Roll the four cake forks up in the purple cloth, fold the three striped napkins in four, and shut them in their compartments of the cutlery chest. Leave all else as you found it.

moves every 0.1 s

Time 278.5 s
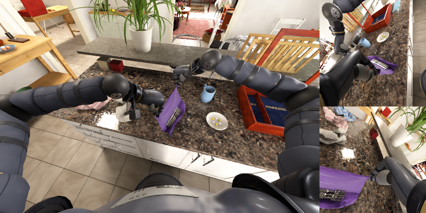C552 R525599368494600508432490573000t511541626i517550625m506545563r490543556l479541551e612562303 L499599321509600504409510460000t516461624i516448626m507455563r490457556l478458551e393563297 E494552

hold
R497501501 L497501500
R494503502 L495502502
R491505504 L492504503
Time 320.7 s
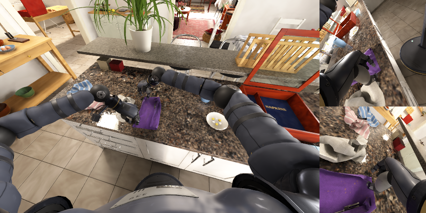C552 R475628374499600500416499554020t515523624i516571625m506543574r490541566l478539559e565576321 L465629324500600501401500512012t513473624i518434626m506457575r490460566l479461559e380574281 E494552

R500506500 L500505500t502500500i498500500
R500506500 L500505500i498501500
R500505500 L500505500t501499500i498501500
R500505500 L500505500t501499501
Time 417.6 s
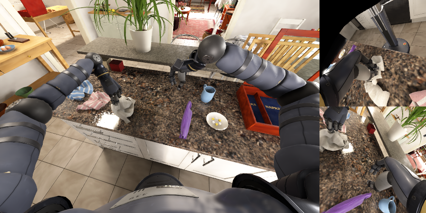C552 R520585350500600499448500585024t515527624i523567625m506567625r490540566l479539559e607561307 L438614351503600497433504574000t517463625i527452625m507452625r490457556l478459551e399570300 E494552

L504470508500490501500e499485503
L505470508500489501500e499484503
L504470508500489500500
L504470508500490500500
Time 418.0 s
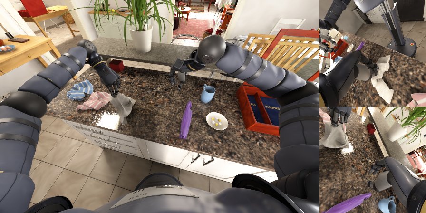C552 R520585350500600499448500585024t515527624i523567625m506567625r490540566l479539559e607561307 L440601355503600497422504562000t517463625i527452625m507452625r490457556l478459551e399564301 E494552

L504470508501490500500
L505470508501490500500
L504471508500490500500
L504477506500492501500
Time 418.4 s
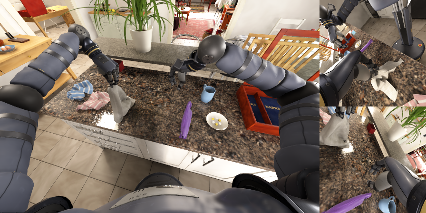C552 R520585350500600499448500585024t515527624i523567625m506567625r490540566l479539559e607561307 L442588358502600498414503550000t517462625i527451625m507452625r490457556l478459551e400559302 E494552

L503484504500494501500
L501491503
L500497501
hold
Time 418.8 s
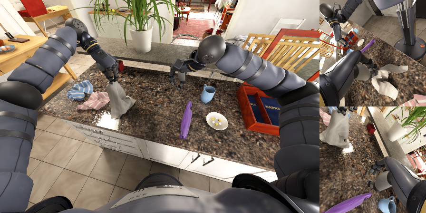C552 R520585350500600499448500585024t515527624i523567625m506567625r490540566l479539559e607561307 L442585359502600498412502547000t517462625i527451625m507452625r490457556l478459551e401557303 E494552

hold
hold
hold
hold
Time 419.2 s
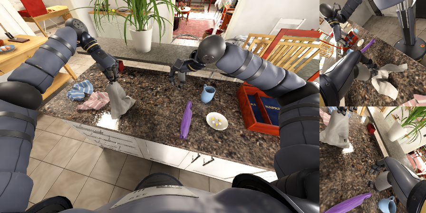C552 R520585350500600499448500585024t515527624i523567625m506567625r490540566l479539559e607561307 L442585359502600498412502547000t517462625i527451625m507452625r490457556l478459551e401557303 E494552

hold
hold
hold
hold
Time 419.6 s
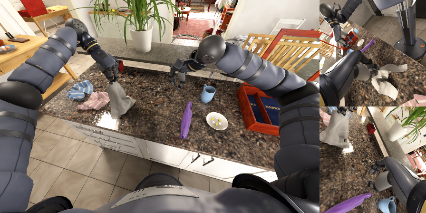C552 R520585350500600499448500585024t515527624i523567625m506567625r490540566l479539559e607561307 L442585359502600498412502547000t517462625i527451625m507452625r490457556l478459551e401557303 E494552

hold
hold
L500499500
L502495502502498499500
L504490504504497497500
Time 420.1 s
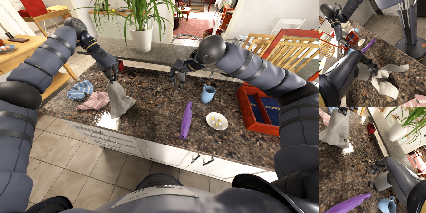C552 R520585350500600499448501585024t515527624i523567625m506567625r490540566l479539559e607561307 L443584360503600500411502545000t517462625i527451625m507452625r490457556l478459551e400557303 E494552

L506484507505496496500e498492500
L508480509506495496500e498490499
L509477510507494495500
L510477510508494495500
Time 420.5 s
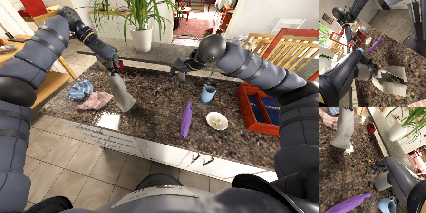C552 R520585350500600499448500585024t515527624i523567625m506567625r490540566l479539559e607560307 L447575364509599510408505539000t517462625i527451625m507452625r490457556l478459551e400553302 E494552

L510478510508494495500
L509478510507494495500
L509478510507494495500
L510478510508494495500
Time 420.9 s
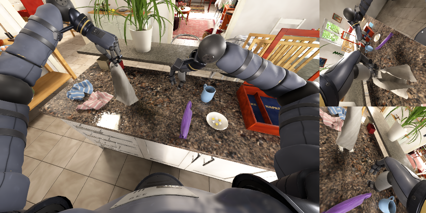C552 R520585350500600499448500585024t515527624i523567625m506567625r490540566l479539559e607560307 L451565369515596522405508531000t517462625i527451625m507452625r490457556l478459551e399551302 E494552

L510478509508494495500
L509478509507494495500
L510479510507494495500
L512481511507494495500e501494501
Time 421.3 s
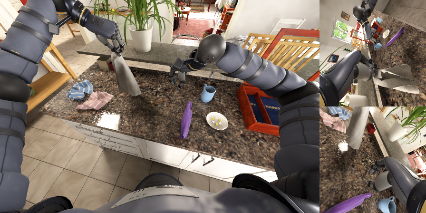C552 R520585350500600499448500585024t515527624i523567625m506567625r490540566l479539559e607561307 L456556374520592534404512523000t517462625i527451625m507452625r490457556l478459551e399549302 E494552

L515484513506494495500e504494503
L518489514504495496500e508496504
L520493514502495496500
L522495515501495497500
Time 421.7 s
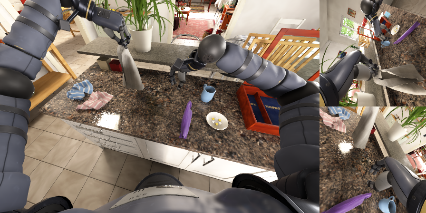C552 R520585350500600499448500585024t515527624i523567625m506567625r490540566l479539559e607560307 L464551380522589540403517516000t517462625i527451625m507453624r490457556l478459551e403547304 E494552

L522497515500495497500
L522497514501495497500
L521496515501495497500
L522497516500496497500
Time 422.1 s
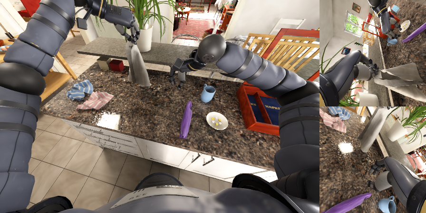C551 R520584351500600500448500585024t515527624i523567625m506567625r490540566l479539559e607561308 L474548387523587543403521509000t517462625i527451625m507453624r490457556l478459551e409546308 E494552

L522498517500496497500
L522500518499496497500
L522502520499496496500
L522503521498497496500
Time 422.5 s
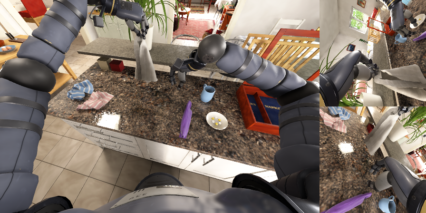C551 R520584351500600500448500585024t515527624i523567625m506567625r490540566l479539559e607561308 L483545393523585548403525502000t517462625i527451625m507453624r490457556l478459551e416545311 E494552

L521505521497497496500e525493508
L520506521497498496500
L516507519497499497500
L511507516496500497500
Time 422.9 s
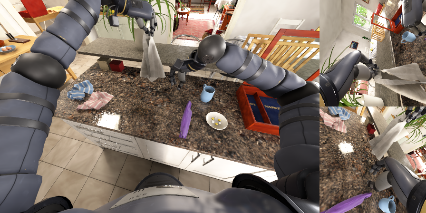C551 R520585351500600500448500585024t515527624i523567625m506567625r490540566l479539559e607561308 L492545398523584550404528496000t517462625i527451625m507453624r490457556l478459551e424542313 E494552

L505506510
L500506505497501498500
hold
hold
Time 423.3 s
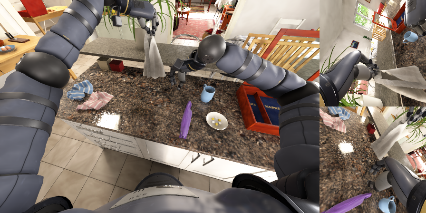C551 R520585350500600499448500585024t515527624i523567625m506567625r490540566l479539559e607561307 L493545399524584549405530495000t517462625i527451625m507453624r490457556l478459551e426542313 E494552

hold
hold
hold
hold
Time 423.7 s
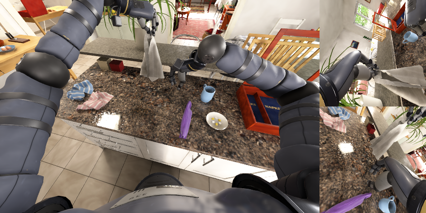C551 R520585351500600500448500585024t515527624i523567625m506567625r490540566l479539559e607561307 L493545399524584549405530496000t517462625i527451625m507453624r490457556l478459551e426542313 E494552

hold
hold
hold
hold
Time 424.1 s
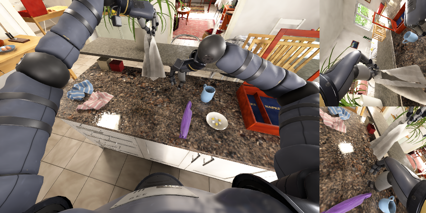C551 R520585351500600500448500585024t515527624i523567625m506567625r490540566l479539559e607561307 L493545399524584549405530496000t517462625i527451625m507453624r490457556l478459551e426542313 E494552

hold
hold
hold
hold
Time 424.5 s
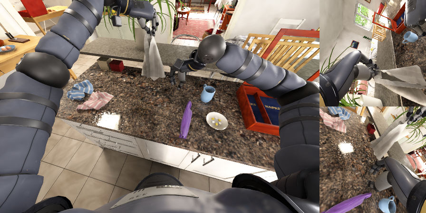C551 R520585351500600500448500585024t515527624i523567625m506567625r490540566l479539559e607561307 L493545399524584549405530496000t517462625i527451625m507453624r490457556l478459551e426542313 E494552

hold
hold
hold
hold
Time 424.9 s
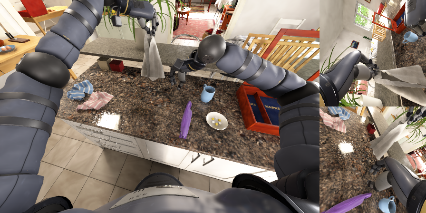C551 R520585351500600500448500585024t515527624i523567625m506567625r490540566l479539559e607561307 L493545399524584549405530496000t517462625i527451625m507453624r490457556l478459551e426542313 E494552

hold
hold
hold
hold
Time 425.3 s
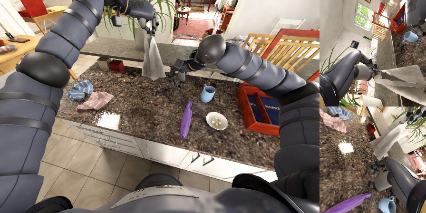C551 R520585351500600500448500585024t515527624i523567625m506567625r490540566l479539559e607561307 L493545399524584549405530496000t517462625i527451625m507453624r490457556l478459551e426542313 E494552

hold
hold
hold
hold
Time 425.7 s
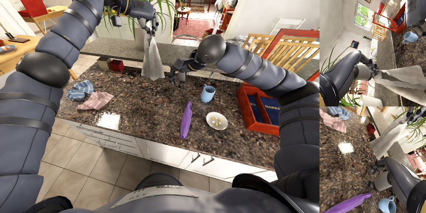C551 R520585351500600500448500585024t515527624i523567625m506567625r490540566l479539559e607561307 L493545399524584549405530496000t517462625i527451625m507453624r490457556l478459551e426542313 E494552

hold
hold
hold
hold
